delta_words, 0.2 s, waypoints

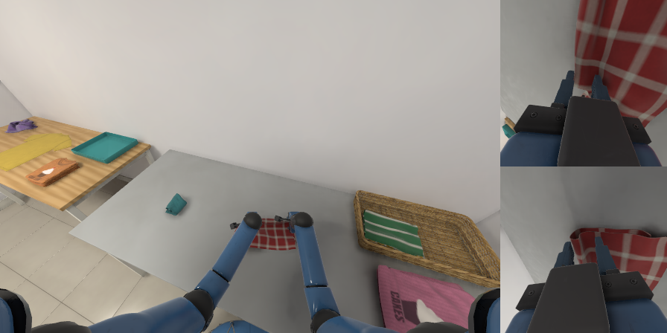R 212 813 456, 0 88 47, 1 47 -88, 40. L 9 813 455, 0 88 47, 0 47 -88, 34. Base. Head 0 42. Camera 1656, 0 67 74, 100 0 0

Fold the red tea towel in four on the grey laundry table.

R up 34 away 6 L up 34 away 6 B500500500 E500501
